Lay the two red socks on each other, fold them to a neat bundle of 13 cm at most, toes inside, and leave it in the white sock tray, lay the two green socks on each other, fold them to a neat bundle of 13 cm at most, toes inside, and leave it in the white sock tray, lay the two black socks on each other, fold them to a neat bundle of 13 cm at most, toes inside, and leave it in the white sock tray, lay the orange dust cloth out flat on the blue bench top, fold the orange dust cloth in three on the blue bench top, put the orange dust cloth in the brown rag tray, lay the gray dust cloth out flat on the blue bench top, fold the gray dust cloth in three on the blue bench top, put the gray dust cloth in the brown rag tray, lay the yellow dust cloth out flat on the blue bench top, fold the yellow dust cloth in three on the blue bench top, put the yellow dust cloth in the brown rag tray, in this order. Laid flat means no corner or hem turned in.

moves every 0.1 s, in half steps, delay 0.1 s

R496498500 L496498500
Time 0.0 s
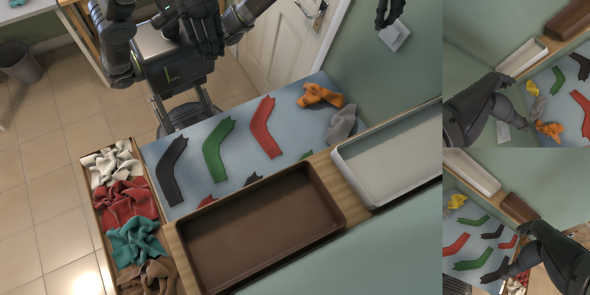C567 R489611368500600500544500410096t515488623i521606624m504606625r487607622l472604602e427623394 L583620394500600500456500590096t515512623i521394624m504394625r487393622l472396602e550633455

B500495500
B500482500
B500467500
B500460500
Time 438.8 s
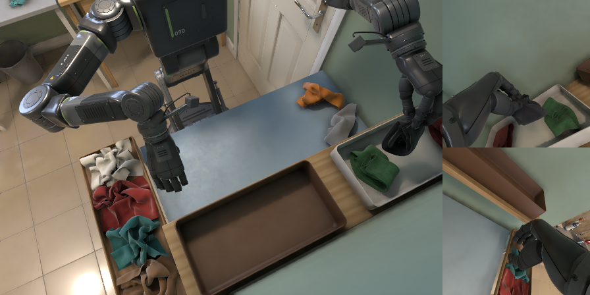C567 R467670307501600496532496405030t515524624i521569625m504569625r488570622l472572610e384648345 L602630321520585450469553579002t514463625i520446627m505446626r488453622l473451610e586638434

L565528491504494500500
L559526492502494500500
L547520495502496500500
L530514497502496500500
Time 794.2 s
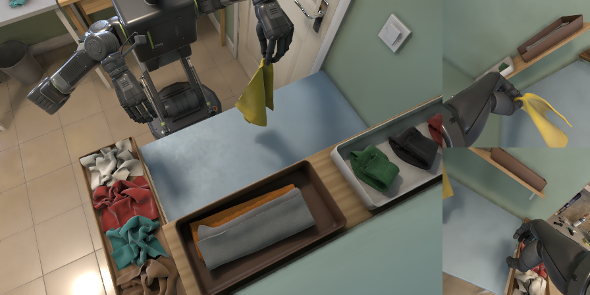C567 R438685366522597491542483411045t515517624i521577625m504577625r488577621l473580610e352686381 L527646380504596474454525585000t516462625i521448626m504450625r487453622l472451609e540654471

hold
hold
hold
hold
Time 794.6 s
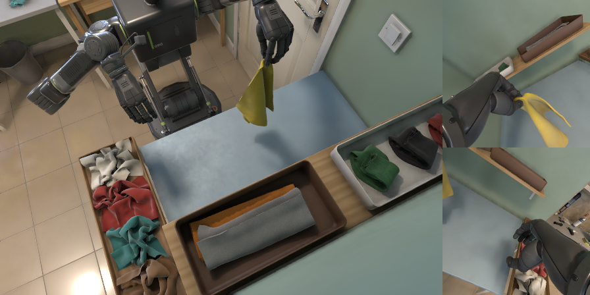C567 R438685366522597491541483411045t515517624i521577625m504577625r488577621l473580610e352686381 L527646380504596474454525585000t516462625i521448626m504450625r487453622l472451609e540654471

hold
hold
hold
hold
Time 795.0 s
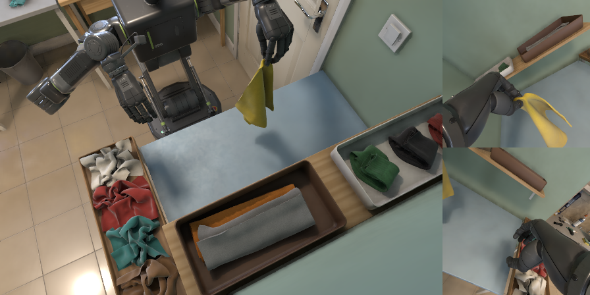C567 R438685366522597491541483411045t515517624i521577625m504577625r488577621l473580610e352686381 L527646380504596474454525585000t516462625i521448626m504450625r487453622l472451609e540654471

hold
hold
hold
hold
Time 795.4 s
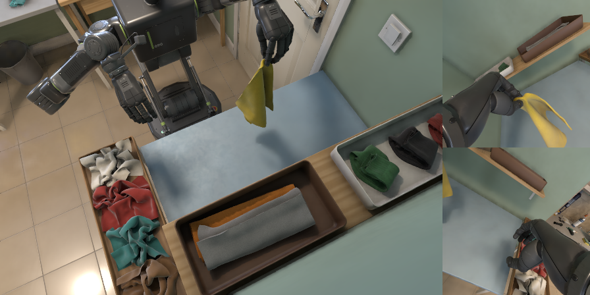C567 R438685366522597491541483411045t515517624i521577625m504577625r488577621l473580610e352686381 L527646380504596474454525585000t516462625i521448626m504450625r487453622l472451609e540654471

hold
hold
hold
hold
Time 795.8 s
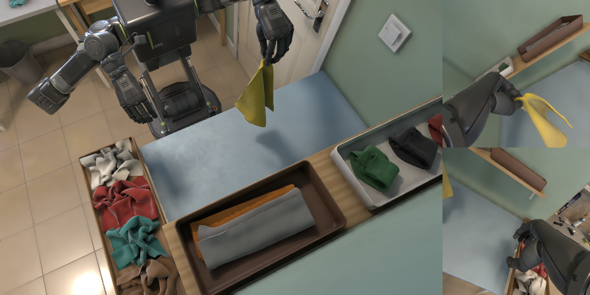C567 R438685366522597491541483411045t515517624i521577625m504577625r488577621l473580610e352686381 L527646380504596474454525585000t516462625i521448626m504450625r487453622l472451609e540654471

hold
hold
hold
hold
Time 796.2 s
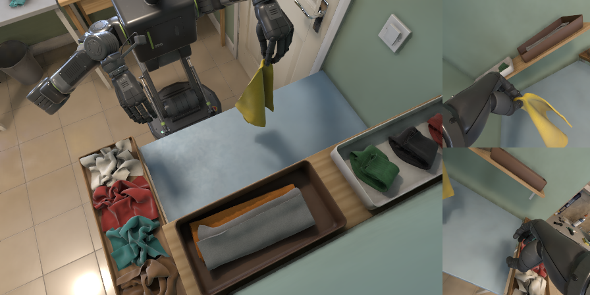C567 R438685366522597491541483411045t515517624i521577625m504577625r488577621l473580610e352686381 L527646380504596474454525585000t516462625i521448626m504450625r487453622l472451609e540654471

hold
hold
hold
hold
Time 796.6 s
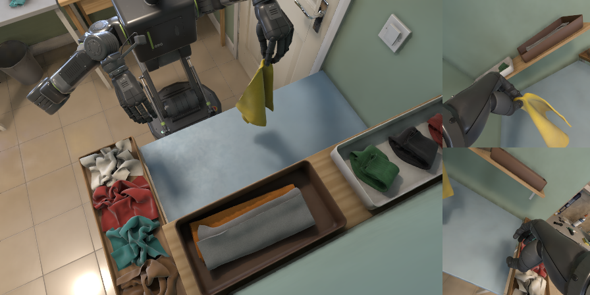C567 R438685366522597491541483411045t515517624i521577625m504577625r488577621l473580610e352686381 L527646380504596474454525585000t516462625i521448626m504450625r487453622l472451609e540654471

hold
hold
hold
hold
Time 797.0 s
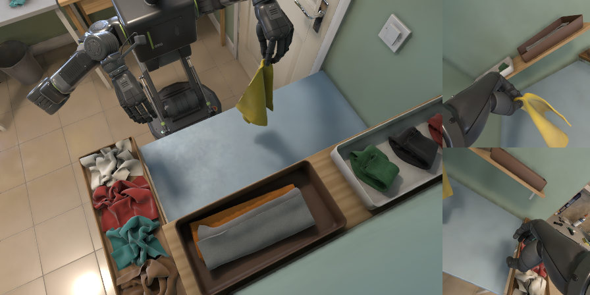C567 R438685366522597491541483411045t515517624i521577625m504577625r488577621l473580610e352686381 L527646380504596474454525585000t516462625i521448626m504450625r487453622l472451609e540654471

hold
hold
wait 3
R508498505502504496500t500505500i500495500m500495500r500495500l500496500 L500498502500496500500
R517500508507508491500l500490500 L500498502500494500500
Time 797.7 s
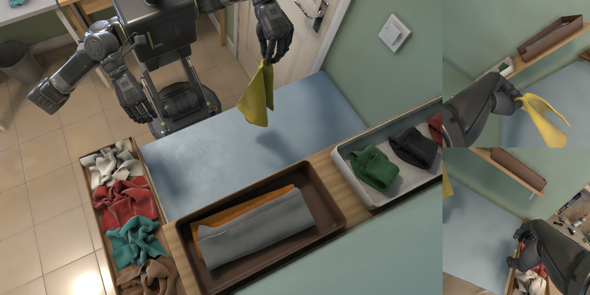C567 R438685366522597491541483411045t515517624i521577625m504577625r488577621l473580610e352686381 L527646380504596474454525585000t516462625i521448626m504450625r487453622l472451609e540654471

R529504509512510485500i500495500m500495500 L500496504502490500500
R535504510514514481500t500504500i500495500m500495500r500495500l500497500 L500496504502486502500
R539504512514516481500i500495500m500495500l500499500 L500496504502484502500
R539504512512516479500t500504500r500496500 L500498504502484502500
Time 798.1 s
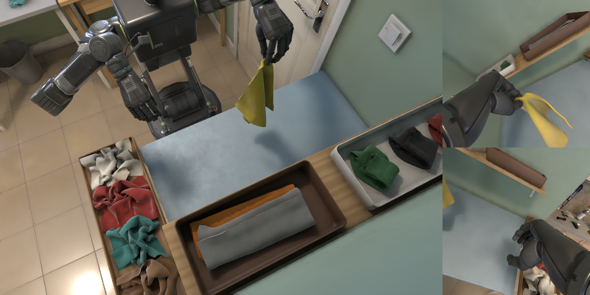C567 R443686367530595496534486407034t515521624i521571625m504571625r488572621l473571610e355686380 L528646380505597475449524582000t516462625i521448626m504450625r487453622l472451609e539653470

R541506512510516479500t500499500i499500500m500499500 L500496504502484500500
R541506512510518479500t500505499i500498499m500498499 L500496504502484500500
R541506514510518479500t500501500i500499500m500499500 L498496504502484500500
R541506514510518479500t500503500m500499500 L498498504502484502500
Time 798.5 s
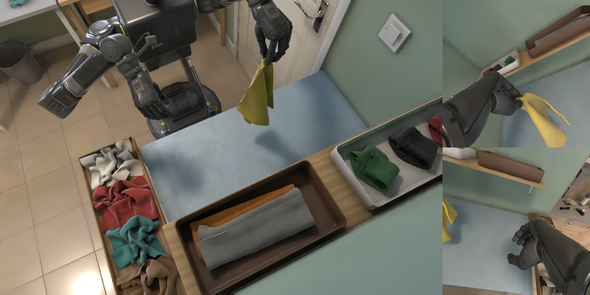C567 R452687369542591500521490403029t515524624i521568625m504567625r488568621l473571610e360688378 L528646380507597477440523577000t515462625i521448626m504450625r487453622l472451609e537651468

R541508512508518479500t500505499i500497500m500499500 L500496504500482502500
R541508510506518479500t500501500i500501500m500501500 L500496504500484500500
R541508512506518479500 L500498504502484500500
R541506514504518478500 L500498504502484502500
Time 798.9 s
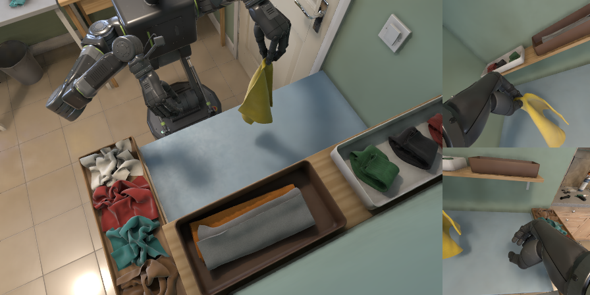C567 R461689371557582498506494400023t515528624i521566625m504567625r488568621l473571610e368690376 L528646381509597479430521568000t515462625i521448626m504450625r487453622l472451609e533649467

R541508512504518480500 L500496502502484502500
R543510513502520480500 L498496502502484502500
R543510511502520480500 L498496504502482500500
R543508511500520480500 L500496504500482500500
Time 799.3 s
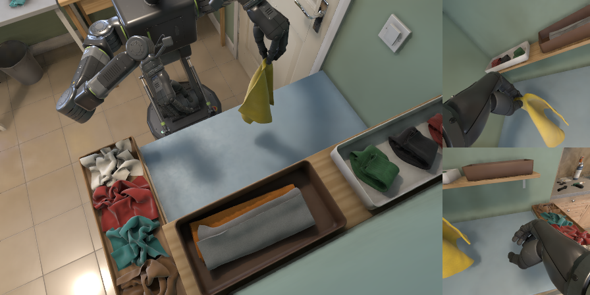C567 R469690373566575493494497400025t515527624i521568625m504567625r488568621l473570610e375692375 L528646381509598481424519562000t515462625i521448626m504450625r487453622l472451609e531648465

R543510513500522480500 L500496504500484500500
R543510513498522480500e550498501 L500496504502484502500
R541510510498520482500e540486502 L500498504502484502500
R537508508498518484500e534476504 L498498504500486502500
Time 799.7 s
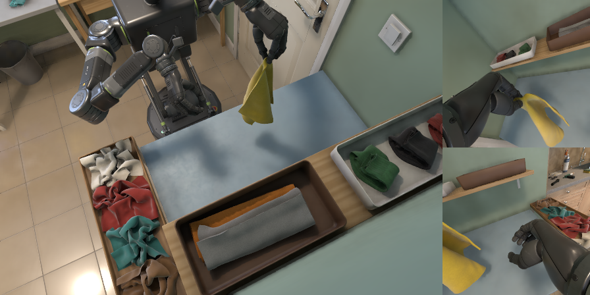C567 R478692374574565483479499402026t515527624i521568625m504567625r488568621l473570610e385693375 L528646381511598483417518552000t515462625i521448626m504450625r487453622l472451609e528647463

R529506509497514488500e532476505 L498498502500488500500
R521504506499512492500e526482505 L498496502500492500500
Re516490504
R502500502500502498500
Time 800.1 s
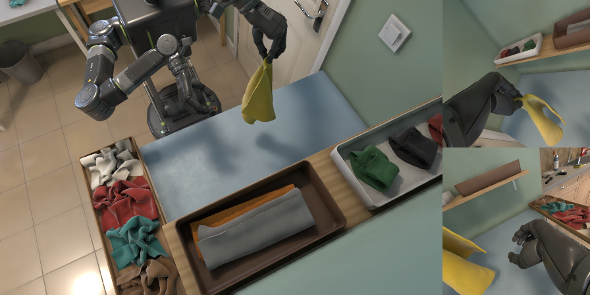C567 R485694375577558474468500405026t515527624i521568625m504568625r488568621l473570610e392688376 L528646381511598484412517545000t515462625i521448626m504450625r487453622l472451609e525646462

hold
hold
hold
hold
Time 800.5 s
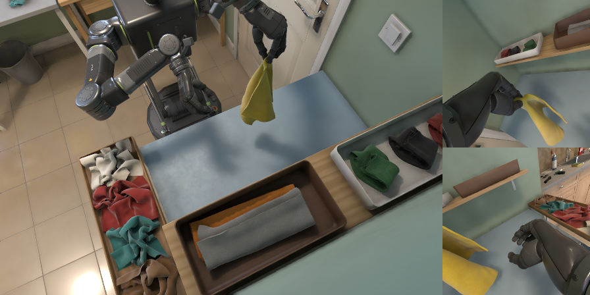C567 R485694375578557474468500405026t515527624i521568625m504568625r488568621l473570610e391688376 L528646381511598484412517545000t515462625i521448626m504450625r487453622l472451609e525646462

L500498504
R498498500
L498498504
hold
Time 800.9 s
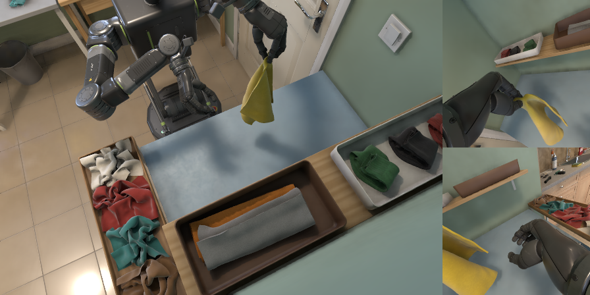C567 R485694375578557474468500405026t515527624i521568625m504568625r488568621l473570610e391688376 L528646381511598484412518545000t515462625i521448626m504450625r487453622l472451609e525646462

hold
hold
hold
hold
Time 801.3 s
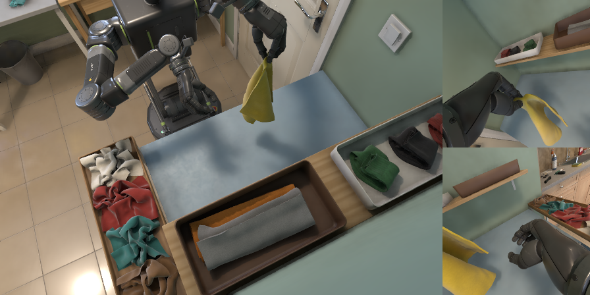C567 R485694375577557474468500405026t515527624i521568625m504568625r488568621l473570610e391688376 L528646381511598484412518545000t515462625i521448626m504450625r487453622l472451609e525646462

hold
hold
hold
hold
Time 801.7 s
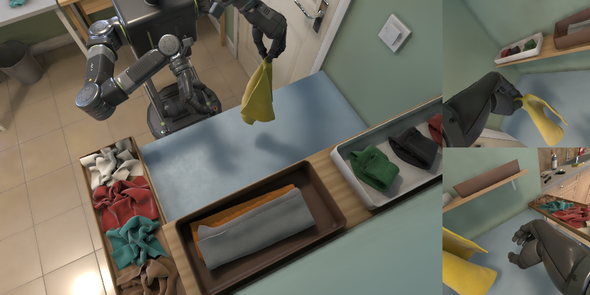C567 R485694375577557474468500405026t515527624i521568625m504568625r488568621l473570610e391688376 L528646381511598484412517545000t515462625i521448626m504450625r487453622l472451609e525646462

hold
hold
hold
hold
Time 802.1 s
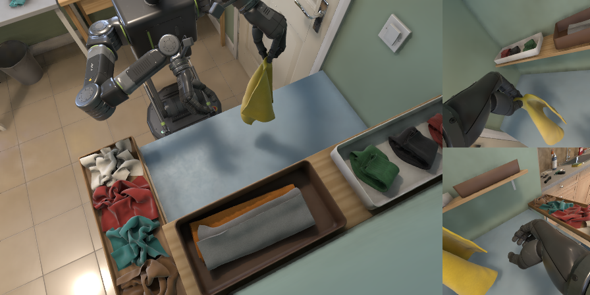C567 R485694375578557474468500405026t515527624i521568625m504568625r488568621l473570610e391688376 L528646381511598484412518545000t515462625i521448626m504450625r487453622l472451609e525646462

hold
hold
hold
hold
